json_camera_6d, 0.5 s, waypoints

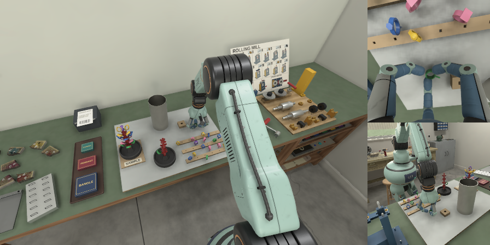R 69 18 957, -1 68 73, -94 -25 22, 19, tips 0 -17 131, 16 7 132, -16 7 132. Base. Camera 736, 0 -69 -73
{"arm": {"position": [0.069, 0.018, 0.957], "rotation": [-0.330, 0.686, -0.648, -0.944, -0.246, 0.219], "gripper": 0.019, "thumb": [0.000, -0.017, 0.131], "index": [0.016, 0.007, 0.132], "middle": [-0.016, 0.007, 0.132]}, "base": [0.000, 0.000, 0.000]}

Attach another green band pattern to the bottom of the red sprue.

{"arm": {"position": [0.054, 0.006, 0.861], "rotation": [-0.106, 0.827, -0.552, -0.980, 0.007, 0.198], "gripper": 0.004, "thumb": [0.000, -0.018, 0.131], "index": [0.011, 0.006, 0.130], "middle": [-0.012, 0.007, 0.130]}, "base": [0.000, 0.000, 0.000]}
